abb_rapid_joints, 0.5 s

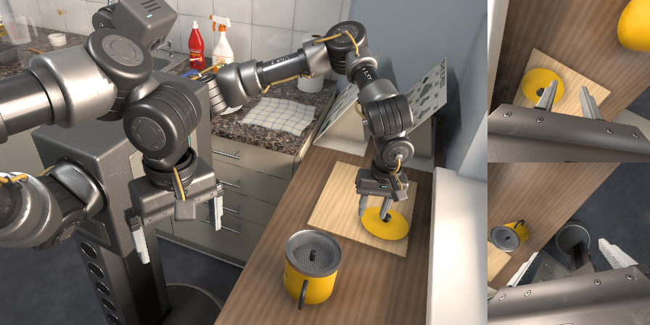R joints 153 34 -102 130 -72 55 -142, 326 -204 1199, 0 0 -100, -47 -88 0, 110. L joints 117 28 -123 95 -69 22 84, 560 260 966, -1 0 -100, -94 -34 1, 42. Torso joints 688. Base. Camera 592 -495 1629, -38 70 -60, 88 48 1
T_ROB_R: MoveAbsJ [153.3,34.0,-101.8,130.0,-72.2,55.1,-142.3], vmax, fine, tool0;
T_ROB_R: g_MoveTo 110.0;
T_ROB_L: MoveAbsJ [116.8,28.2,-122.7,94.9,-68.8,22.1,84.2], vmax, fine, tool0;
T_ROB_L: g_MoveTo 42.4;
Set_torso [687.5];
Set_base [0.0,0.0,0.0];

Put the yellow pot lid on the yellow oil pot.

T_ROB_R: MoveAbsJ [153.3,34.1,-101.8,130.0,-72.2,55.1,-142.4], vmax, fine, tool0;
T_ROB_L: MoveAbsJ [111.5,32.6,-126.6,82.1,-68.2,21.1,68.0], vmax, fine, tool0;
Set_base [-0.1,0.0,0.0];
